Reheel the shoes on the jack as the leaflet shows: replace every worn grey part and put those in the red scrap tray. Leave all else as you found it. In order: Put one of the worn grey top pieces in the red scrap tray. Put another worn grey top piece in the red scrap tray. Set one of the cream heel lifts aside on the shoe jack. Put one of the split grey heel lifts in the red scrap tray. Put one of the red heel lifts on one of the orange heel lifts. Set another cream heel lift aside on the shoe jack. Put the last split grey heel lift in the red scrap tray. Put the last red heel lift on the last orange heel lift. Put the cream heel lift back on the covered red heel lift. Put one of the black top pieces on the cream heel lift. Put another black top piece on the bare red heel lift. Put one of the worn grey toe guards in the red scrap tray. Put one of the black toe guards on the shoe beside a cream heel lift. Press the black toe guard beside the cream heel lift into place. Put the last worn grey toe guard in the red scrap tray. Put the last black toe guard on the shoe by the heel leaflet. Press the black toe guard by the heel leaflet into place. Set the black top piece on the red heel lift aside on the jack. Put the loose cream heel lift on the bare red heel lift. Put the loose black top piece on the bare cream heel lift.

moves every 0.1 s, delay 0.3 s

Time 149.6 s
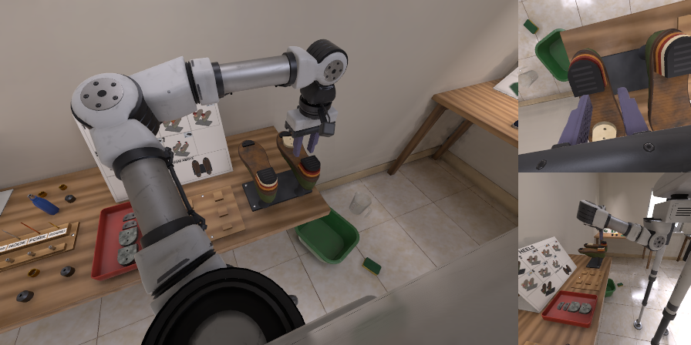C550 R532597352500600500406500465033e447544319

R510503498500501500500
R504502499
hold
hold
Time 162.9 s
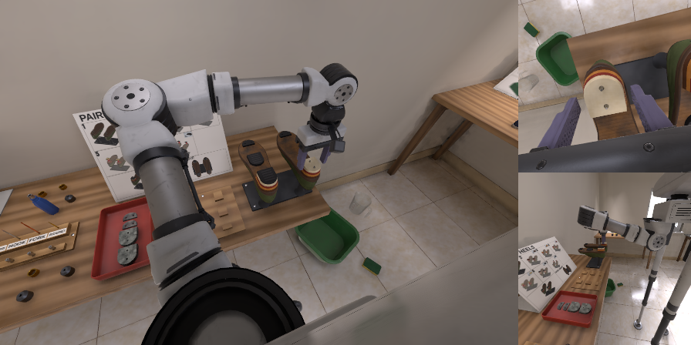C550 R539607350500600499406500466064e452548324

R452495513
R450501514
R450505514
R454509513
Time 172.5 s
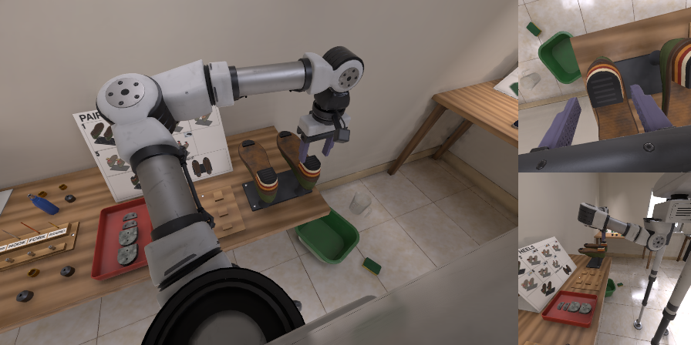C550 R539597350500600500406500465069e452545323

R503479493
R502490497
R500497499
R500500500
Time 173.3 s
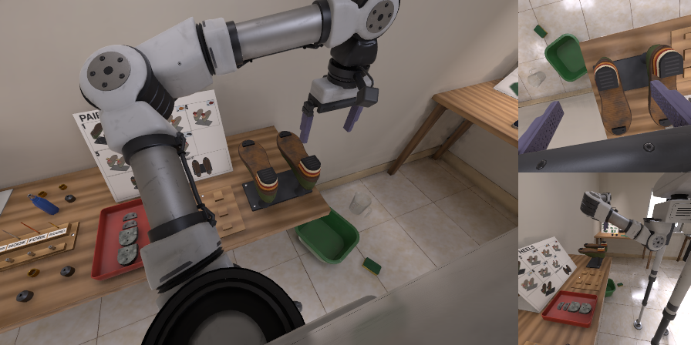C550 R541576346500600500406500465110e455536320

hold
hold
hold
hold
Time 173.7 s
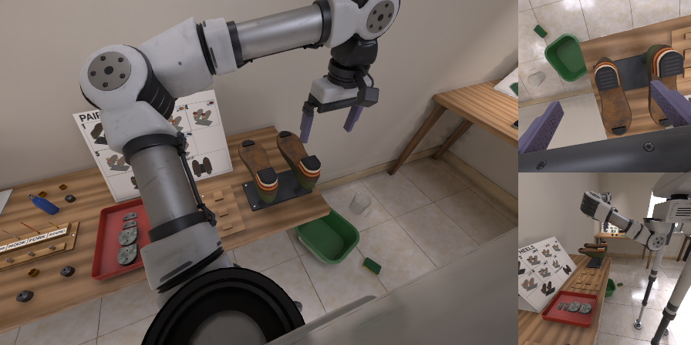C550 R541576346500600500406500465110e455536320

hold
hold
hold
hold
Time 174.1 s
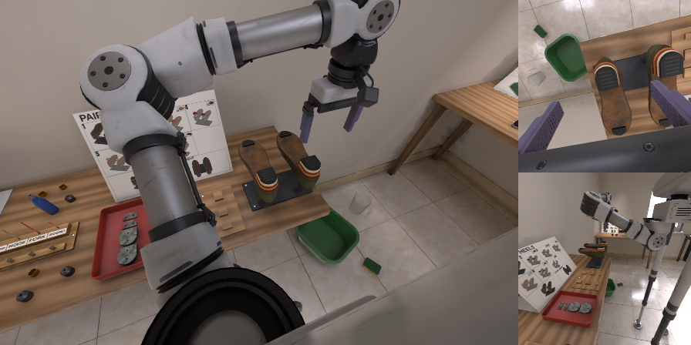C550 R541576346500600500406500465110e455536320

done
